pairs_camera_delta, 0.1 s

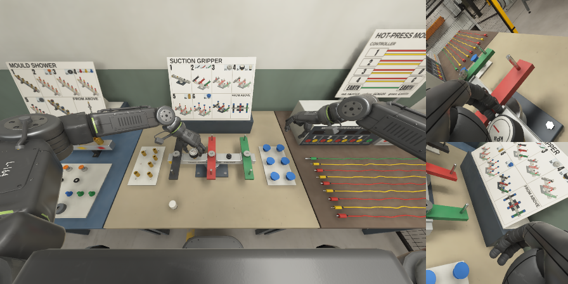R 324 -39 569, 0 62 79, -64 -60 47, 40, tips 13 13 105, 20 65 106, 5 65 105, -9 34 55, -18 33 50. L -84 44 616, 0 61 79, -97 -18 14, 49, tips 13 -9 105, 20 -70 105, 5 -70 106, -8 -34 55, -18 -32 49. Base. Head 0 52. Camera 648, 0 -61 -79

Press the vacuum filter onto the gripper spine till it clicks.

R: position x=-25 y=+12 z=-4 thumb thumb_x=+0 thumb_y=+0 thumb_z=+0 index index_x=+0 index_y=+0 index_z=+0 middle middle_x=+0 middle_y=+0 middle_z=+0 ring ring_x=+0 ring_y=+0 ring_z=+0 little little_x=+0 little_y=+0 little_z=+0 | L: position x=-6 y=-15 z=-18 rotation rx=-0.1 ry=-1.3 rz=-1.5 grip=-1 thumb thumb_x=+0 thumb_y=+0 thumb_z=+0 index index_x=+1 index_y=+0 index_z=+0 middle middle_x=+0 middle_y=+0 middle_z=+0 ring ring_x=+0 ring_y=+0 ring_z=+0 little little_x=+0 little_y=+0 little_z=+1 | base forward=+0 left=+0 turn_left=+0.0 | head pan=+0.1 tilt=-0.1
